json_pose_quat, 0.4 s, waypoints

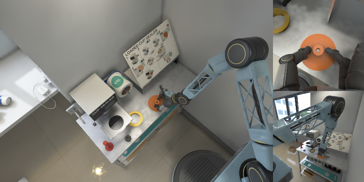R 714 -29 26, 54 29 -79, 46 -89 -1, 44, tips 0 -35 176, 30 122 160, 0 32 178, -30 122 160. Base. Camera 361 377 1281, 38 -25 -89, -65 -75 -7
{"arm": {"position": [0.714, -0.029, 0.026], "rotation": [0.083, -0.918, -0.223, -0.316], "gripper": 0.044, "thumb": [0.000, -0.035, 0.176], "index": [0.030, 0.122, 0.160], "middle": [0.000, 0.032, 0.178], "ring": [-0.030, 0.122, 0.160]}, "base": [0.000, 0.000, 0.000]}

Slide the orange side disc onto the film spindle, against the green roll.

{"arm": {"position": [0.714, -0.029, 0.024], "rotation": [0.082, -0.919, -0.223, -0.314], "gripper": 0.038, "thumb": [0.000, -0.030, 0.176], "index": [0.030, 0.125, 0.156], "middle": [0.000, 0.027, 0.178], "ring": [-0.030, 0.125, 0.156]}}
